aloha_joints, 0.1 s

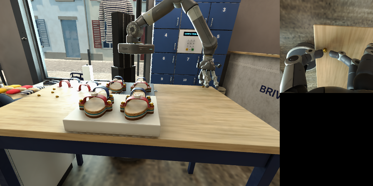R joints -25 52 -11 94 -6 36 55, 642 140 19, 9 -10 -99, 65 -75 14, 16, tips 0 -21 158, 30 124 158, 0 18 160, -30 124 157. Torso joints 852. Base. Camera 932 -823 284, -65 67 -36, 71 70 3
[-0.440, 0.915, -0.198, 1.642, -0.102, 0.630, 0.965, 0.10, 0.000, -0.021, 0.158, 0.030, 0.124, 0.158, 0.000, 0.018, 0.160, -0.030, 0.124, 0.157, 0.852, 0.000, 0.000, 0.000]

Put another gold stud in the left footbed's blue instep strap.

[-0.439, 0.930, -0.196, 1.640, -0.095, 0.611, 0.971, 0.10, 0.000, -0.021, 0.158, 0.030, 0.124, 0.158, 0.000, 0.018, 0.160, -0.030, 0.125, 0.157, 0.853, 0.000, 0.000, 0.000]
